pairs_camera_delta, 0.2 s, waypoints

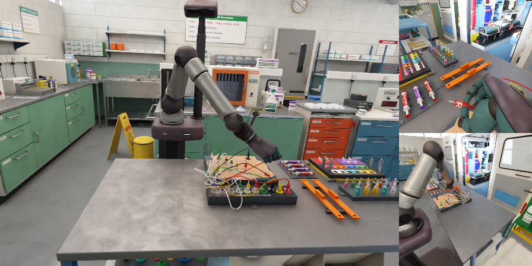R 312 111 1029, 43 66 62, 64 26 -72, 0, tips 17 35 107, 19 55 108, 6 45 63, -10 43 55, -22 42 51. Base. Camera 506, 5 -95 -30

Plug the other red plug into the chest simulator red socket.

position x=+3 y=-1 z=+2 grip=+1 thumb thumb_x=+2 thumb_y=+17 thumb_z=-10 index index_x=+3 index_y=-15 index_z=-10 middle middle_x=+0 middle_y=+0 middle_z=+1 ring ring_x=+0 ring_y=+0 ring_z=+0 little little_x=+1 little_y=-1 little_z=+0 | base forward=+0 left=+0 turn_left=+0.0
